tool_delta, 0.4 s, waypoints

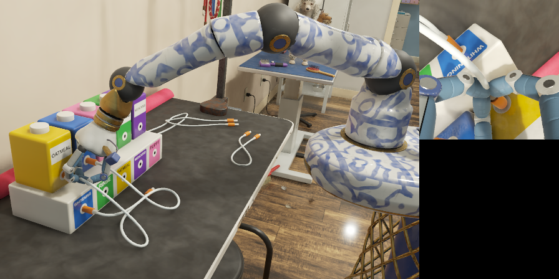R -271 469 788, -45 88 -16, -89 -46 -4, 0, tips 0 -6 130, 7 4 131, -10 -3 127. Base. Camera 582, 3 40 92, 100 -7 0

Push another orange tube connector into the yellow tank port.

R492507503501500501518t500521483i473485470m521496482 B500500500
